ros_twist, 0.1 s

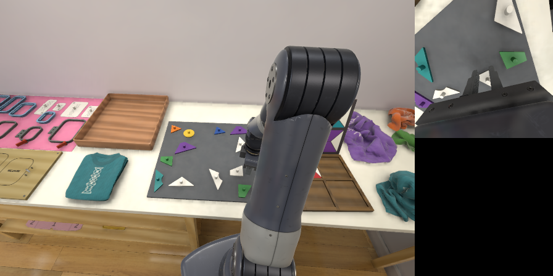R 383 -149 57, 1 -1 -100, -84 54 -1, 25. Base. Camera 17 130 690, 66 -19 -73, -28 -96 0

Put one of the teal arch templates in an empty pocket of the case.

twist: {linear: {x: 0.052, y: 0.225, z: -0.002}, angular: {x: 0.01, y: -0.01, z: 0.03}}
gripper: {position: 0.025}
cmd_vel: {linear: {x: 0.000, y: 0.000}, angular: {z: 0.00}}
